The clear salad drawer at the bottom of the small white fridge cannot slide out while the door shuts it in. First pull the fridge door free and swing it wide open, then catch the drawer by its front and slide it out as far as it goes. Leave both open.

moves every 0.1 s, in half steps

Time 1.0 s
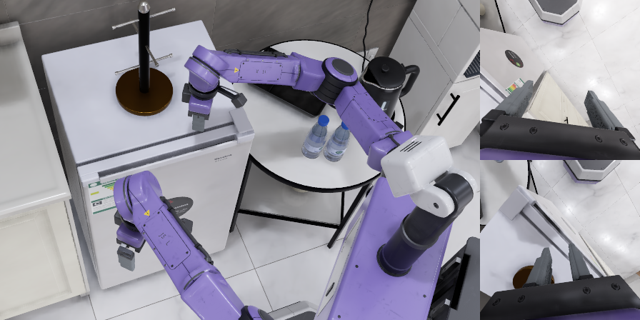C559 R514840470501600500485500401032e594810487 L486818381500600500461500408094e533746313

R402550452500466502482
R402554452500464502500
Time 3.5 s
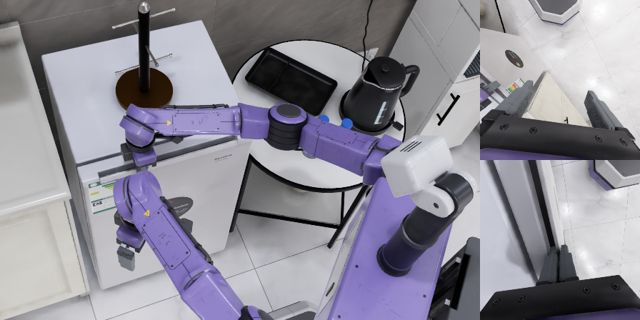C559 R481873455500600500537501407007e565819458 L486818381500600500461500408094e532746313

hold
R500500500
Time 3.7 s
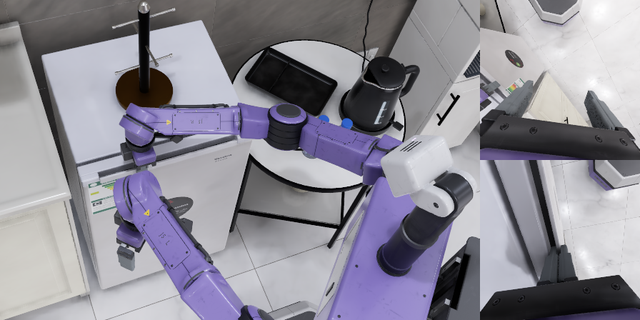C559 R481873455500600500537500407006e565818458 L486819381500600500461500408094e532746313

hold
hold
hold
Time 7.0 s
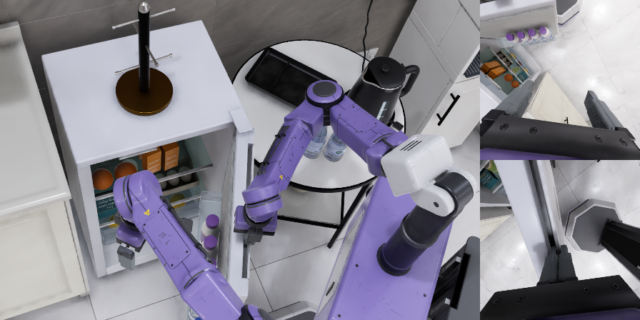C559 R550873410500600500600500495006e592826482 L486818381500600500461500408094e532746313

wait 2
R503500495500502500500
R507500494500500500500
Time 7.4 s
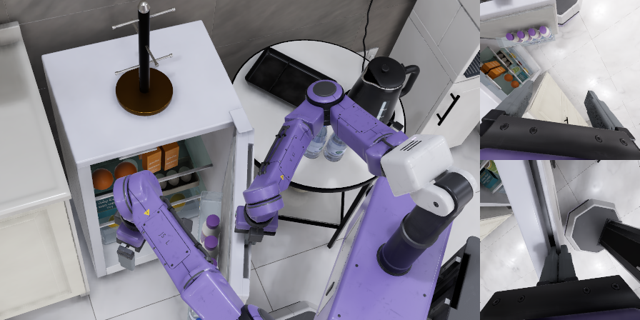C559 R550873410500600500600500496006e592826482 L486818381500600500461500408094e532746313

R513500495500498500500
R517500494500498500500e506508501
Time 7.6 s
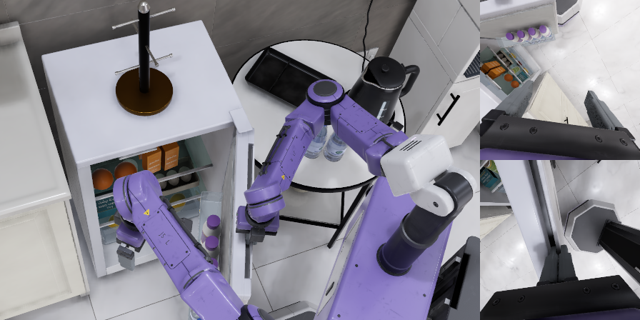C559 R551873410500600500600500497006e592826483 L486818381500600500461500408094e533746313

R518500496500496500500
R515500494
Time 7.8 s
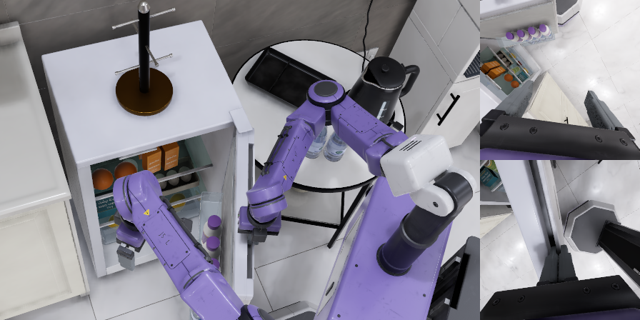C559 R552873410500600500600500498006e593826483 L486819381500600500461500408094e533746313

R501500498
R501500496
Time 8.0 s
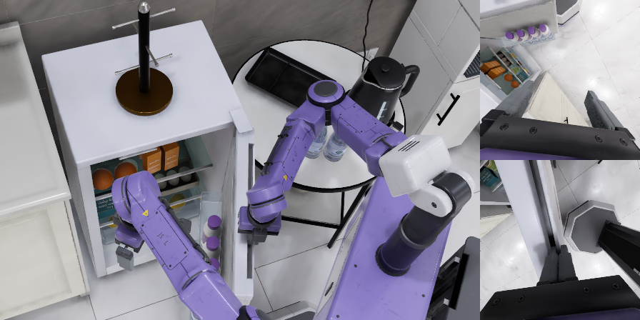C559 R552873410500600500600500498006e593826483 L486819381500600500461500408094e533746313

hold
hold
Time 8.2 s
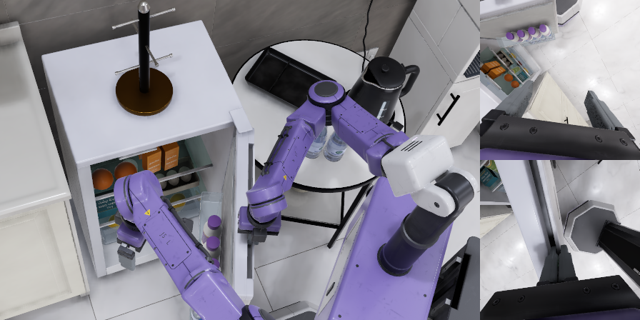C559 R552873410500600500600500498006e593826483 L486818381500600500461500408094e533746313

hold
hold
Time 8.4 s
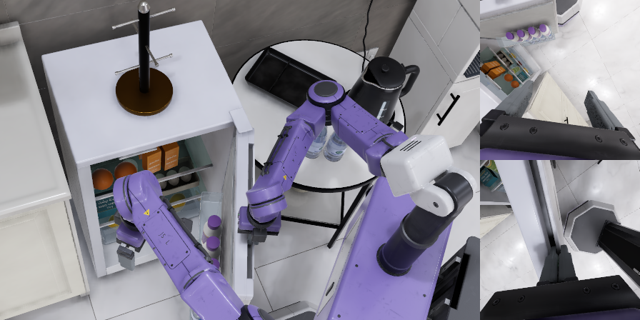C559 R552873410500600500600500498006e593826483 L486818381500600500461500408094e533746313

R504500493500498500510 L496502501503508503500
R506498490500500500508 L492504502505516505500
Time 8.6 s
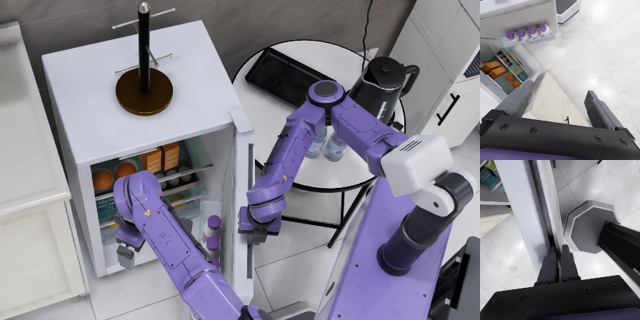C559 R552873410500600500600500498011e593826483 L486818381499600500460500408094e532746313

R506490490 L485508506509528510500
R505480495 L480510509510534514500
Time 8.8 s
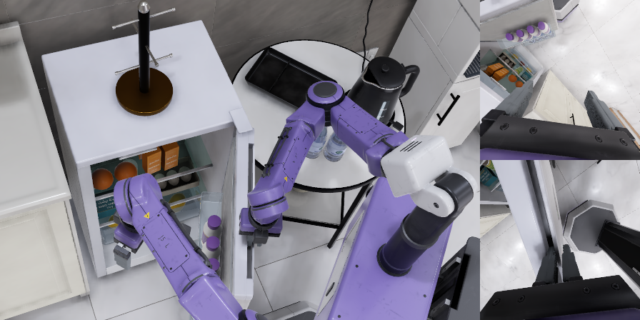C559 R553872409500600500600500498014e592826482 L484819381496600503451501413094e532747311

R501464498 L477510514512540516500
R500450500 L477510516512542518500
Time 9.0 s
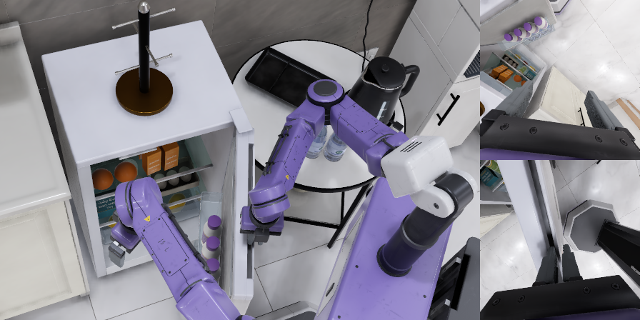C559 R553869409500600500600500498014e591825483 L482820383492599508440501420094e531748310

R500432500 L477512516514542517500
R498416499 L477514516515540519500
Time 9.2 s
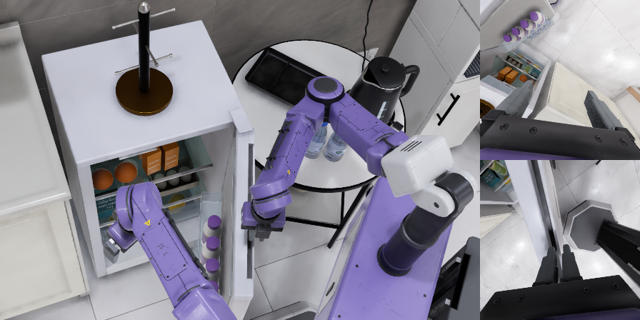C559 R553862409500600500600500498014e590823483 L480821384488598513430501428094e529749307

R491404498499494502500 L479514515517540519500e479524462
R485398495496488507500 L481514517517540519500
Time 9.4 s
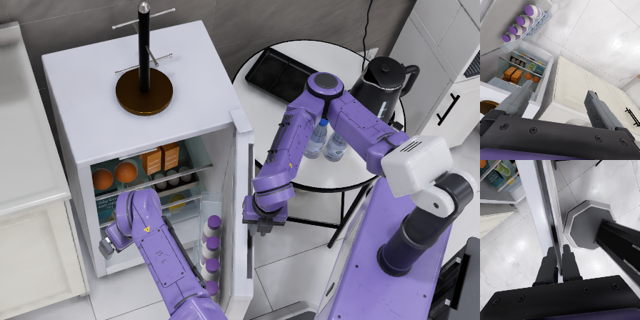C559 R553856408499600500600501499014e588818483 L479822385485597518424500435094e528751304

R478390493492482510500 L482514519519540518500
R475382492491478513500 L482514521519538520500
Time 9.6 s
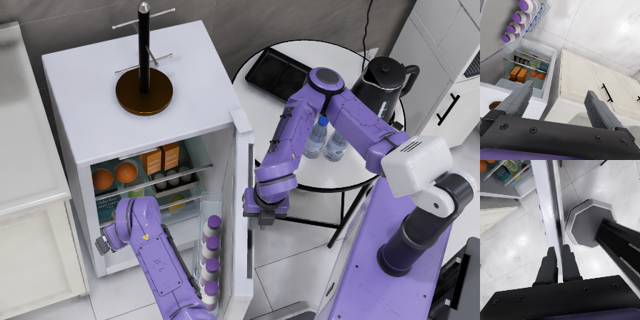C559 R551847408496600498600504504014e587814483 L477824387482595525417499445094e526753301

R475376492491476514500 L482514521519538520500
R477372491491476514500 L484514520519538520500
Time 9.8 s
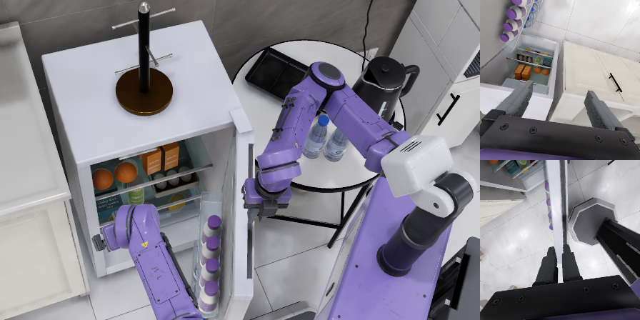C559 R548836407492600494599508510014e585809483 L475825389480592532411497455094e524756298

R481370490491476514500 L487514522521536520500
R482370492491476514500 L487514522522536522500
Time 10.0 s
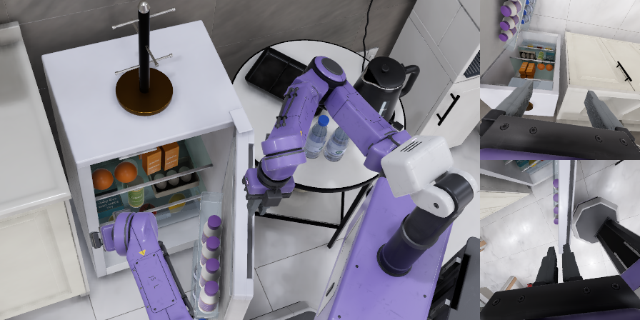C559 R546821406488599490597514519014e584803482 L474827391478588542406493468094e522759295

R486370491490474517500 L487516524524534521500
R490370492490474517500 L490514525524534523500
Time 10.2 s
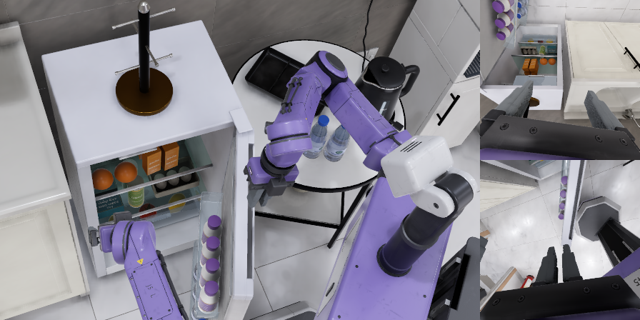C559 R545810405484598486595520526014e584797481 L473828393478583551403488477094e520762292

R494370491490474517500 L492516525526534523500
R496370493490474517500e508428490 L492516527526532523500e478558466
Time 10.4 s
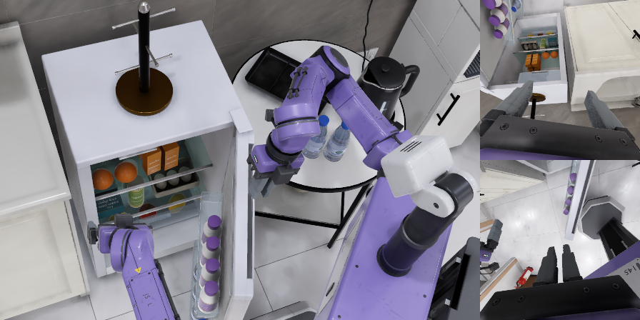C559 R545801405481597483592524531014e584792480 L472829395478579557403484484094e519766289

R500370492490474517500e517426492 L494516526526530523500
R502368493490474517500e525422492 L494518528528530524500
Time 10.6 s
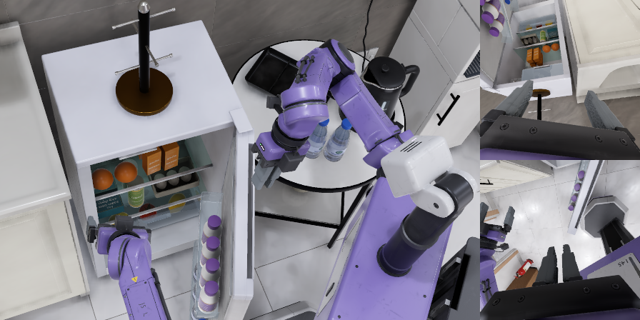C559 R545787404477595477587531539014e585785480 L471831398478571567403476494094e516772287

R507368494490474517500e521428487 L497518530529528526500
R513370495490472517500e527428485 L497518532531526526500
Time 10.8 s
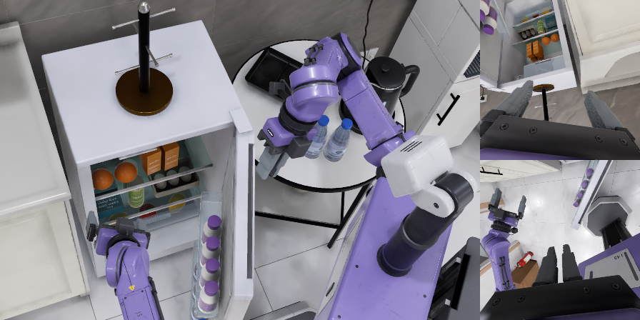C559 R545775404474593472582536545014e587778479 L471833401479563575405469500094e515777285

R517370494490472517500e529432483 L502518533531524526500
R519370495490472517500e526436481 L502518534531524527500
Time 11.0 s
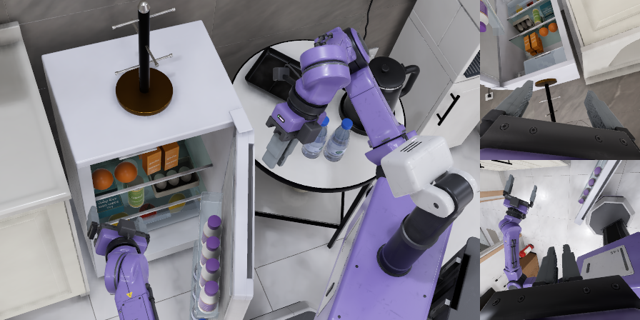C559 R547764403472590467575542551014e589772477 L471834404481555582408462504094e513783283

R523372494488472517500e530438478 L505518536532522529500
R528372495488472517500e534438478 L505518538532520529500
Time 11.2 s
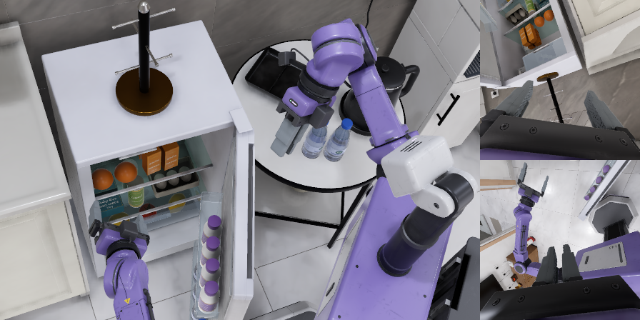C559 R549752403471588461569547555014e592766475 L471836407482545587412453506094e512790283

R534374496488472519500 L507520539532516531500
R538374497488472519500 L510520543532512531500
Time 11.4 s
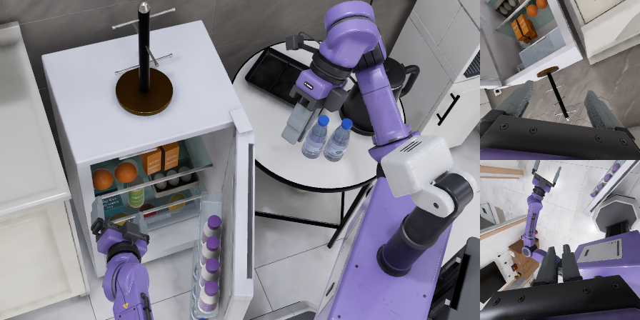C559 R551744403470585457563551558014e595761473 L472837410483537591416447506094e510799283

R545376498490472519500e535444467 L513520546531510536500
R547378497490472517500e536442463 L514518550531506536500
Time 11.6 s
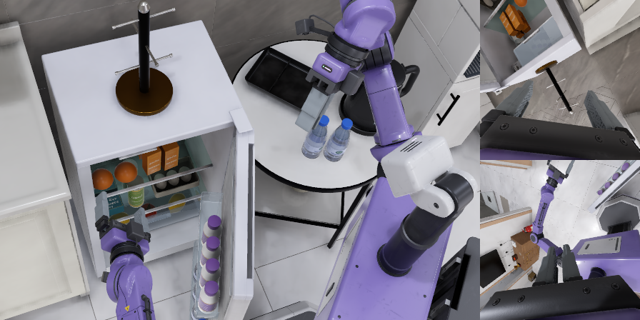C559 R556730402469581450552558563014e598756470 L473839415482524595424435502094e510809284

R551380498488472517500e537444458 L516518552530502538500
R555384497488472517500e531450456 L517516555526500539500
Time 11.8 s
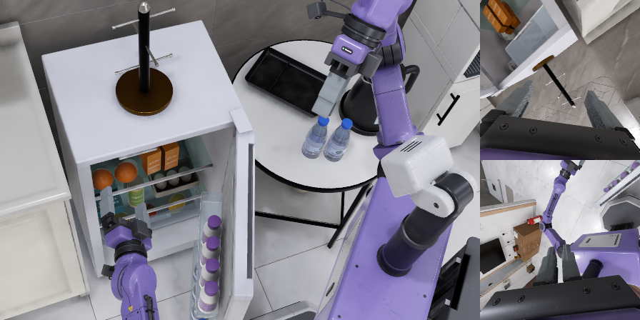C559 R561719402470578445544563565014e601751467 L474841419481514597432427497094e512821286

R553396500490474517500 L518514557522496542500
R549410500491478514500 L517512564519494543500
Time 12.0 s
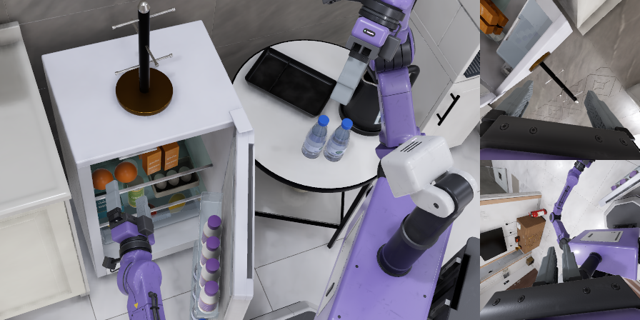C559 R566710402471575440535567566014e604746462 L476842425479505598442419492094e514833290

R539430501493482512500 L518508566513490544500
R529450501494488508500 L519506570509488545500
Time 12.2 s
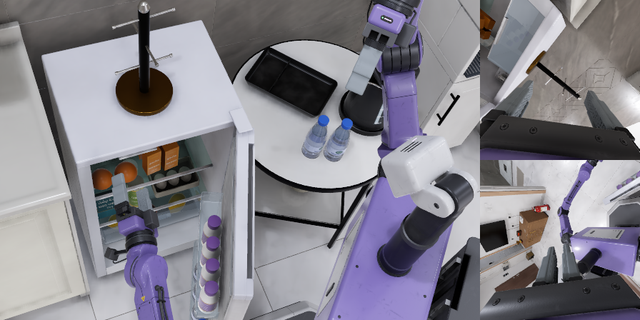C559 R569705402471573438530569566014e606743459 L477843429477500597450414488094e517841296

R515472503497492505500 L518498574502488545500
L517498578496488544500
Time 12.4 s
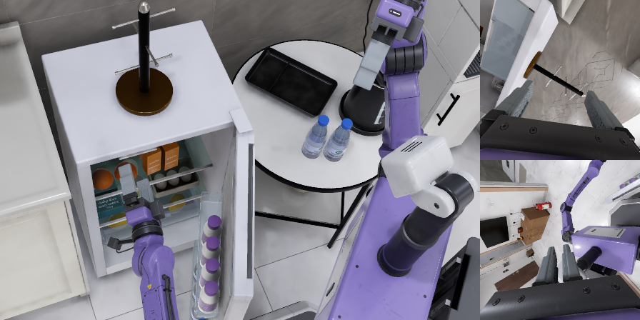C559 R571702402472571436527570566014e607742457 L478843435473495596463408485094e516840302

L509492580487488542500
R500500500 L507490579481490542500
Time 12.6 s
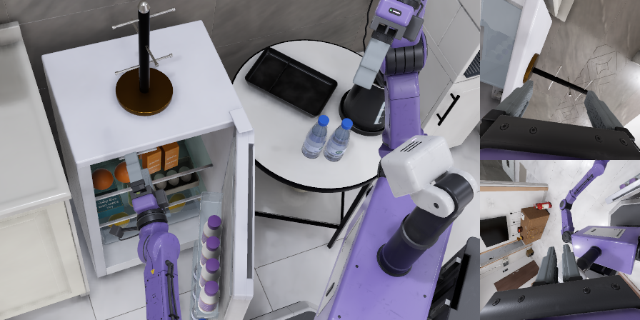C559 R571702402472571436526570566014e608741456 L479842444470494595479403487094e512835308

L503486573478492536500
L501484564476496530500
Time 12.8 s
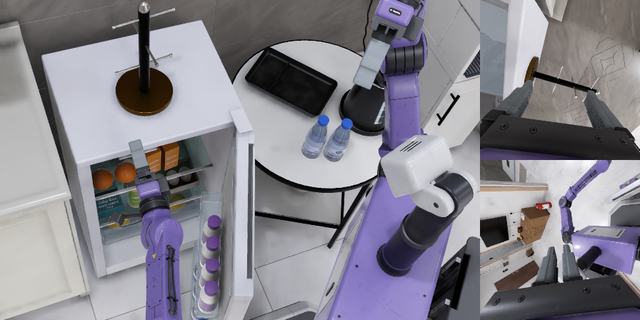C559 R571702402472571436526570566014e608741456 L480840451468497595490401493094e510828315

L500486549480498521500
L499488537483498514500
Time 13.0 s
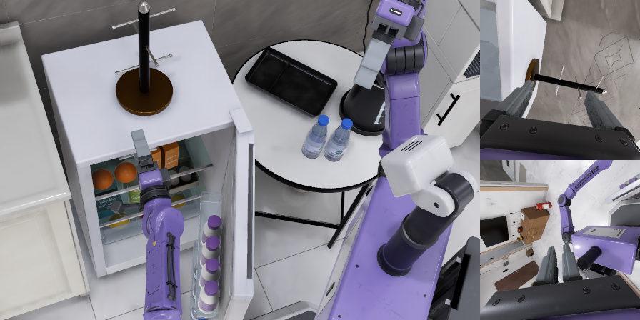C559 R571702402472571436526570566014e608741457 L480839455468500595497400499094e508821321

L499494521
Le500490508
